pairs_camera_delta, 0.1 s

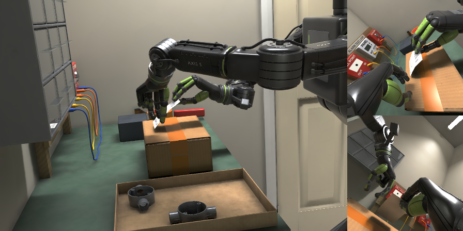R 11 -50 1246, -88 47 -2, -44 -83 -34, 0, tips 16 41 123, 20 50 125, 5 50 125, -12 44 120, -27 49 109. L -42 3 1160, 6 95 31, 44 25 -86, 26, tips 15 -26 124, 24 -67 125, 6 -68 125, -10 -40 66, -22 -39 60. Base. Camera 450, -8 -97 -24

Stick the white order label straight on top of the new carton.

R: position x=+3 y=+10 z=+3 rotation rx=+1.2 ry=-3.1 rz=-0.6 grip=+1 thumb thumb_x=+1 thumb_y=+21 thumb_z=-9 index index_x=+0 index_y=-15 index_z=-7 middle middle_x=+0 middle_y=-8 middle_z=-4 ring ring_x=+1 ring_y=+0 ring_z=+0 little little_x=+0 little_y=+0 little_z=+0 | L: position x=-9 y=-4 z=+20 rotation rx=+0.1 ry=-0.1 rz=+0.1 grip=+1 thumb thumb_x=+0 thumb_y=+0 thumb_z=+0 index index_x=+0 index_y=-1 index_z=-1 middle middle_x=+0 middle_y=+0 middle_z=+0 ring ring_x=+0 ring_y=+0 ring_z=+0 little little_x=+1 little_y=+0 little_z=+0 | base forward=+0 left=+0 turn_left=+0.0
